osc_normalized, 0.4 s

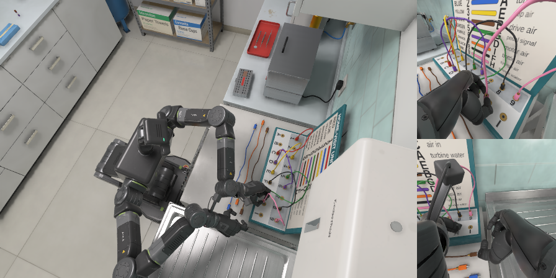R 583 -132 139, 27 53 -80, 91 -42 3, 15, tips 17 26 106, 18 68 107, 7 43 74, -10 40 66, -21 39 60. L 664 -25 103, 53 -26 -81, -47 -88 -3, 2, tips 17 -34 106, 18 -57 108, 6 -45 62, -10 -44 56, -22 -42 51. Base. Camera 584 -291 1222, -21 38 -90, 93 35 -7

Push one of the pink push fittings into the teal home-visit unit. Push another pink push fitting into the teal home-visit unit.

[-0.003, 0.003, -0.003, 0.000, 0.000, 0.000, 0.69, 0.000, 0.000, 0.000, 0.000, 0.000, 0.000, 0.000, 0.000, 0.000, 0.000, 0.000, 0.000, 0.000, 0.000, 0.000, 0.037, -0.005, -0.024, 0.000, 0.000, 0.000, 1.00, 0.000, 0.018, 0.013, -0.001, -0.019, 0.012, 0.000, 0.000, 0.000, 0.000, 0.000, 0.000, 0.001, 0.000, -0.008, 0.000, 0.000, 0.000]
